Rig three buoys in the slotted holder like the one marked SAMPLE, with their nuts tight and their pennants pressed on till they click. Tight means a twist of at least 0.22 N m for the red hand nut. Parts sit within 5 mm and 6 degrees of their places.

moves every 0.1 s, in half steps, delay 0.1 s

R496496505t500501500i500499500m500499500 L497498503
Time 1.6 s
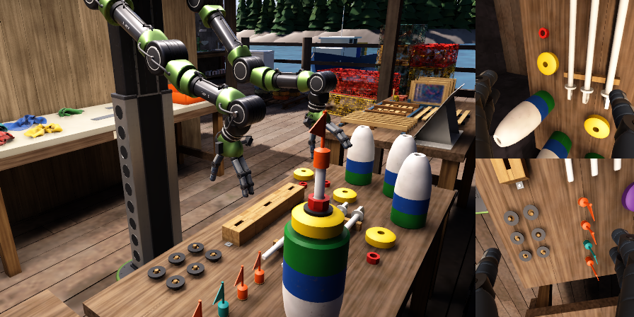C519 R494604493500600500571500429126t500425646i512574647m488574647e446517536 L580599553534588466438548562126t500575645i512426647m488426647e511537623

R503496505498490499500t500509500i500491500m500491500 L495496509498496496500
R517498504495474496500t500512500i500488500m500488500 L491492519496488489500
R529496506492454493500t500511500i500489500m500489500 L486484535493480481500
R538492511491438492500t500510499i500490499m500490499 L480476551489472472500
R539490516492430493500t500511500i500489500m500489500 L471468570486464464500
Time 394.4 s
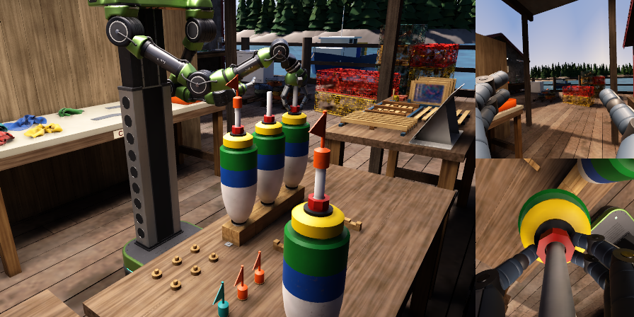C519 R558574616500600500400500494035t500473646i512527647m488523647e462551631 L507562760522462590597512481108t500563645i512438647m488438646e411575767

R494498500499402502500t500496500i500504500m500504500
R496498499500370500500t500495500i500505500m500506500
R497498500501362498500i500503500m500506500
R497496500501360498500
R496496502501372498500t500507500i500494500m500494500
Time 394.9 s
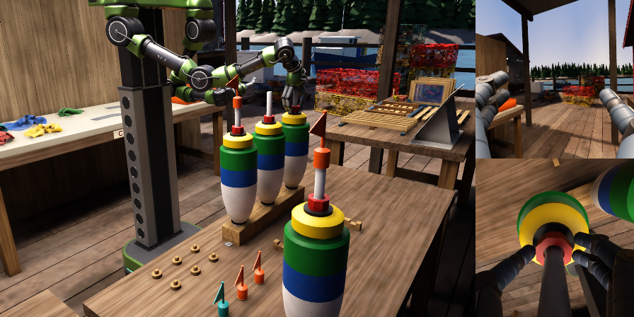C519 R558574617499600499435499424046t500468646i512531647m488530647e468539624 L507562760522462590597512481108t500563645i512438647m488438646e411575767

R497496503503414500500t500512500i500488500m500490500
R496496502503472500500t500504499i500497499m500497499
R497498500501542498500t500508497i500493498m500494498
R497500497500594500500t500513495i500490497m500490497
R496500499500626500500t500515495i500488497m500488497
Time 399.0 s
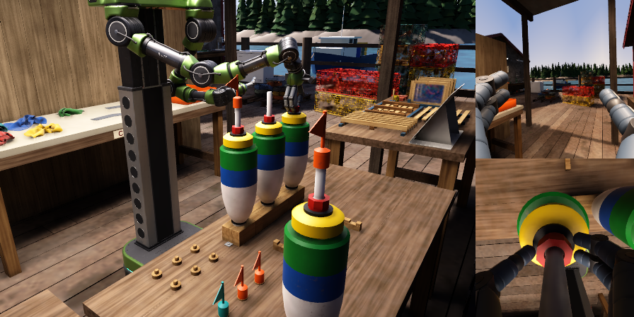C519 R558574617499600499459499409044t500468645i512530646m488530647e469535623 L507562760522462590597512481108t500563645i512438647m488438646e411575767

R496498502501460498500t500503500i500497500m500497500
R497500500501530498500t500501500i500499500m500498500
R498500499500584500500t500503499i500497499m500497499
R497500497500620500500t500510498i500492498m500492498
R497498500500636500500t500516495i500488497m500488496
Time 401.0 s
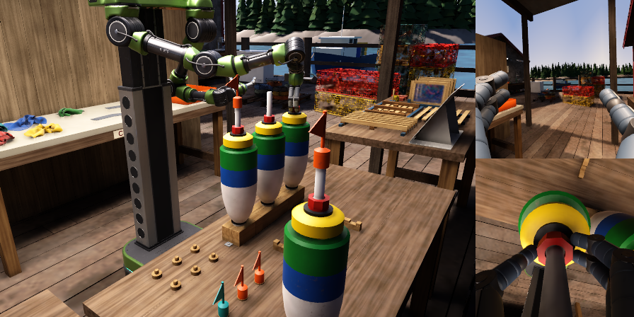C519 R558574617500600500458499409037t500472645i512526647m488526647e469535623 L507562760522462590597512481108t500563645i512438647m488438646e411575767

R497500500500634500500t500516495i500487496m500487496
R497500500500640497500i500489497
R498500499500640497500t500513496i500489497m500490497
R500498500500606497500t500506499i500495499m500496499
Rt500499500i500501500m500501500
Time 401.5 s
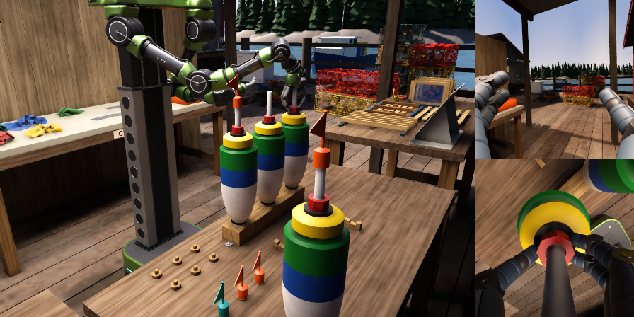C519 R558574616499600501401499487032t500475645i512525646m488523646e463551630 L507562760522462590597512481108t500563645i512438647m488438646e411575767

R499500502498484499500t500498500i500502500m500502500
R497500500498422499500t500497500i500503500m500503500
R496500499500380500500t500496500i500504500m500504500
R497500497501364498500t500495500i500504500m500507500
R498500499501360498500
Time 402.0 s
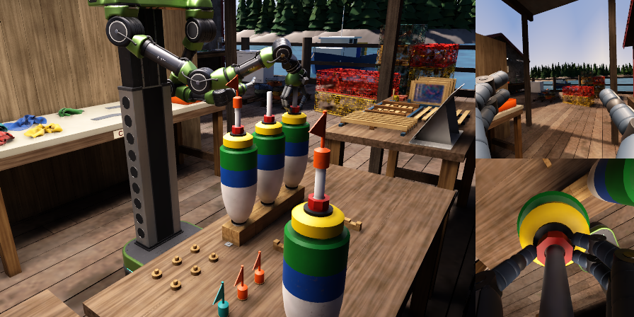C519 R558574616499600499421498438042t500470645i512529647m488528646e465545626 L507562760522462590597512481108t500563645i512438647m488438646e411575767

R497500500503360500500t500501500i500498500m500499500
R497498503504394498500t500511500i500489500m500489500
hold
R496500502501514498500t500501500i500498500m500499500
R496500499500576500500t500505498i500497498m500497498
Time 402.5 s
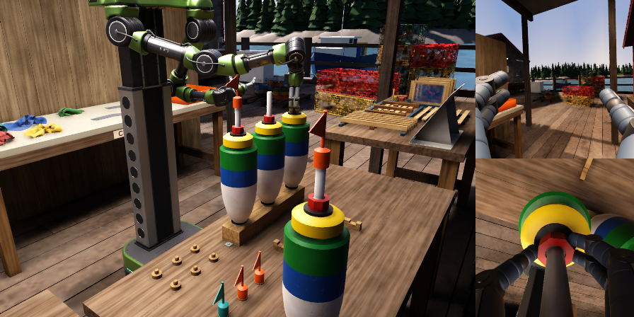C519 R558574617500600500473500404034t500474646i512524647m488525647e471531622 L507562760522462590597512481108t500563645i512438647m488438646e411575767

R496502499500616500500t500511496i500493497m500492497
R496500502500636500500t500514495i500491497m500489497
R496500502501640498500t500515496i500490498m500488497
R497500500501642498500t500514496i500490497
R500500500500612497500m500488497
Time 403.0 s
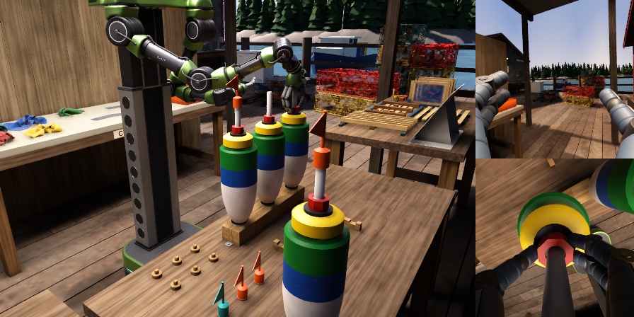C519 R558574616499600500405499469032t500475645i512523646m488525646e463549629 L507562760522462590597512481108t500563645i512438647m488438646e411575767

R502500501500566497500m500487497
hold
hold
hold
Rt500512496m500488496
R497500500501500498500t500506499i500495499m500494499
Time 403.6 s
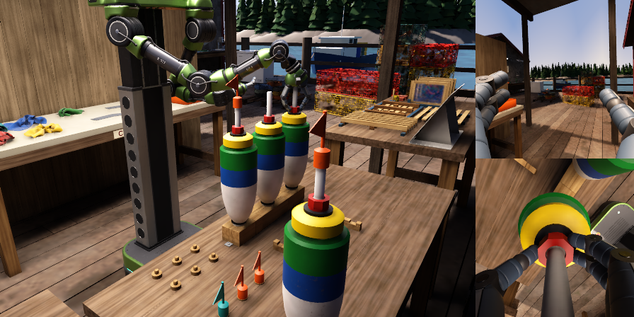C519 R558574616499600500400499496032t500475645i512523646m488525647e463551631 L507562760522462590597512481108t500563645i512438647m488438646e411575767

R497500500501490498500t500499500i500501500m500501500
R497500500501450498500t500498500i500502500m500502500
R496500502501404498500t500497500i500503500m500503500
R496500499501374498500t500497500i500504500m500504500
R497500500501362498500t500496500i500505500m500504500
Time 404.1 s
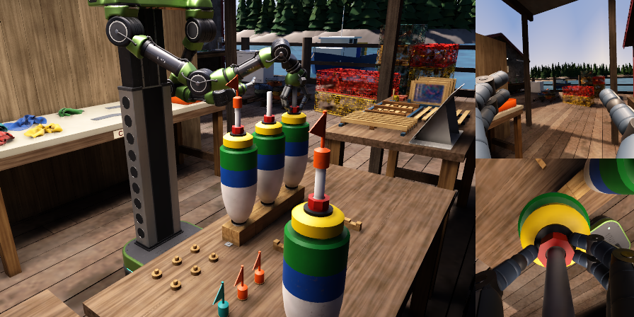C519 R558574617499600499413499451039t500471645i512526646m488528647e464547627 L507562760522462590597512481108t500563645i512438647m488438646e411575767

R497500500501360498500t500495500i500505500
R497500503503368500500t500503500i500495500m500495500
R496500502504410498500t500511500i500490500m500489500
R496500502503464500500t500502500i500498500m500498500
R496502499501534498500t500505499i500497499m500496499
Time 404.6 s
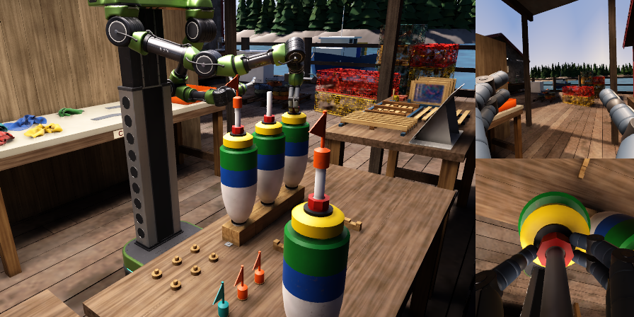C519 R558574617500600500476500403035t500473646i512525647m488525647e471529622 L507562760522462590597512481108t500563645i512438647m488438646e411575767

R496502499500590500500t500510496i500493497m500493497
R496502499500624500500t500514496i500491497m500490497
R497502500500638500500
R499502502500642497500t500514496i500489497m500489497
R499500502500638497500
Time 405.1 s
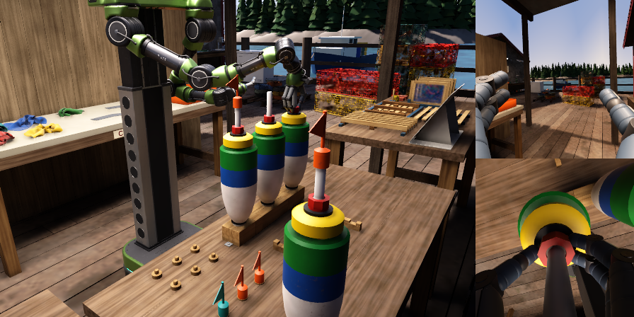C519 R558574616499600500411499455033t500474644i512524646m488524646e464547627 L507562760522462590597512481108t500563645i512438647m488438646e411575767

R499500502500598497500
R499500502500552497500
hold
hold
hold
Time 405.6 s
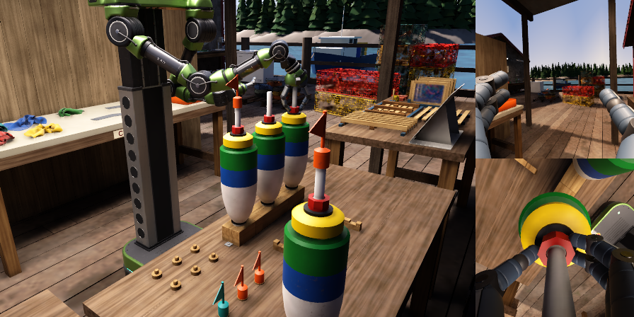C519 R558574616500600500400500496033t500474644i512524646m488524646e462551631 L507562760522462590597512481108t500563645i512438647m488438646e411575767

R497500500501500498500t500511497i500491498m500491498
R497500503501490498500t500504499i500497499m500497499
R497500503500450500500t500499500i500501500m500501500
R496500502500406500500t500498500i500502500m500502500
R496500499501374498500t500497500i500503500m500503500
R496502499501362498500t500496500i500503500m500504500
